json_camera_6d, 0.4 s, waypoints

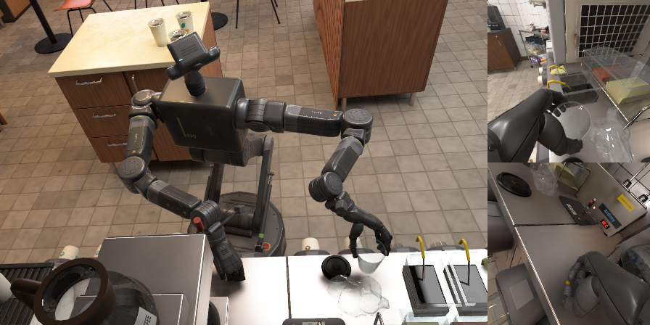R -24 344 1186, 12 70 70, 49 58 -66, 3, tips 17 34 106, 18 60 107, 6 43 75, -10 40 66, -21 39 59. L 350 249 1055, 12 98 18, -99 12 5, 65, tips 15 -7 124, 21 -88 125, 4 -85 125, -12 -81 121, -28 -83 109. Camera 1071, -12 -70 -71
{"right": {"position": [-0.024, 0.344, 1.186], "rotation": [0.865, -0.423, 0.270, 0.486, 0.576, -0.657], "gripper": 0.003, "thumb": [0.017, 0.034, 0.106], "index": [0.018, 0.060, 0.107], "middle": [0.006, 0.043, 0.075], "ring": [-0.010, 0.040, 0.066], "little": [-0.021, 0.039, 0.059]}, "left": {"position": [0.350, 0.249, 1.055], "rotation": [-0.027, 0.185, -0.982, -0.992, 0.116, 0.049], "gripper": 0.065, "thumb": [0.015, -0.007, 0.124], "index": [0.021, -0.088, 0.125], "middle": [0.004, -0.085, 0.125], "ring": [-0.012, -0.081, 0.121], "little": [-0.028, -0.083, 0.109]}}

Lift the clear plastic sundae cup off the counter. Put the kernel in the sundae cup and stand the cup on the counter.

{"right": {"position": [-0.024, 0.345, 1.189], "rotation": [0.865, -0.422, 0.271, 0.487, 0.580, -0.653], "gripper": 0.000, "thumb": [0.017, 0.038, 0.106], "index": [0.018, 0.054, 0.108], "middle": [0.006, 0.043, 0.075], "ring": [-0.010, 0.040, 0.065], "little": [-0.021, 0.039, 0.059]}, "left": {"position": [0.294, 0.236, 1.065], "rotation": [-0.270, 0.179, -0.946, -0.962, -0.099, 0.256], "gripper": 0.050, "thumb": [0.015, -0.014, 0.124], "index": [0.021, -0.083, 0.125], "middle": [0.004, -0.083, 0.125], "ring": [-0.012, -0.081, 0.121], "little": [-0.028, -0.083, 0.109]}}
